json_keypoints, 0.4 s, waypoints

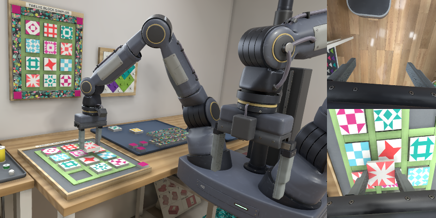R 353 -489 72, 0 0 -100, 100 3 0, 56. L 415 163 229, 0 0 -100, 0 100 0, 110. Base. Camera 829 351 421, -70 -69 -19, -71 70 9
{"right": {"points": [353.2, -488.6, 192.3, 315.4, -490.0, 72.2, 391.3, -487.8, 72.3]}, "left": {"points": [415.0, 162.8, 348.9, 414.8, 227.9, 229.0, 414.8, 97.9, 228.8]}, "base": [0.0, 0.0, 0.000]}

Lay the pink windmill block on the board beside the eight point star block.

{"right": {"points": [416.7, -409.2, 185.4, 381.6, -410.2, 65.2, 452.6, -408.1, 65.5]}, "left": {"points": [415.1, 163.0, 348.7, 414.8, 228.1, 228.8, 414.8, 98.1, 228.7]}}
